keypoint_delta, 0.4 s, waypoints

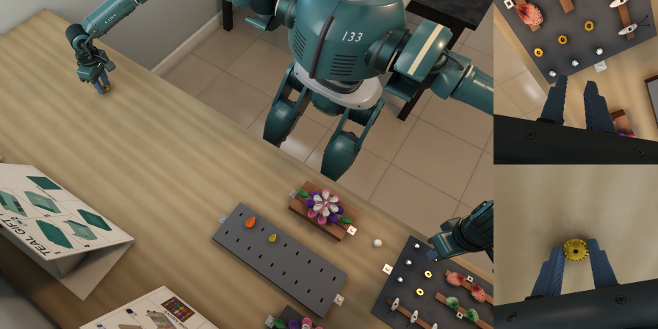R -488 939 844, 0 100 0, -25 0 -97, 29. L 446 808 227, -1 100 0, -97 -1 -25, 22. Base. Camera 962, 1 87 50, 100 -1 0

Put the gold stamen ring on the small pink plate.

R507444497499501495501501503 L500500500 B500500500
